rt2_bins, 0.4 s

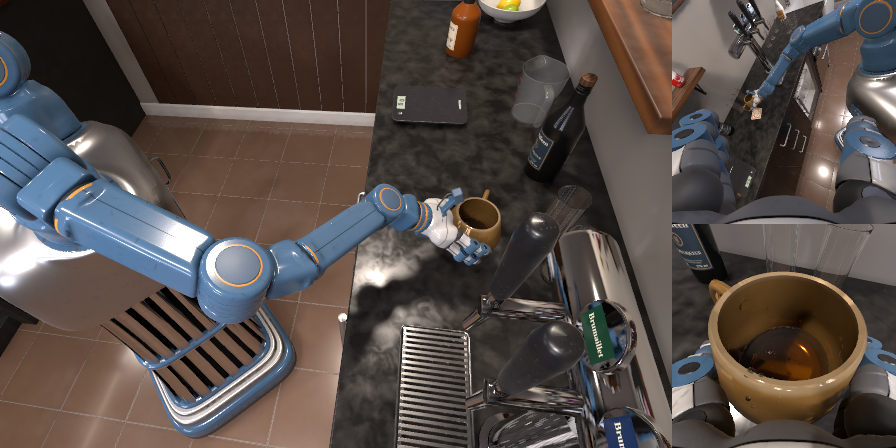R 642 -521 1028, 75 -44 -50, -50 -86 0, 105, tips 0 -65 117, 15 61 118, -16 64 118. L 390 63 1504, -10 -84 -54, -85 35 -38, 115, tips 0 72 116, 15 -71 117, -15 -71 117. Camera 177 -756 1715, 30 50 -81, 80 -59 -6

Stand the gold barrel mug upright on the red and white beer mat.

0 168 155 113 129 128 144 53 128 128 128 128 128 128 129 128 128 128 128 128 128 128 128 0 128 128 128 128 128 128 128 128 128
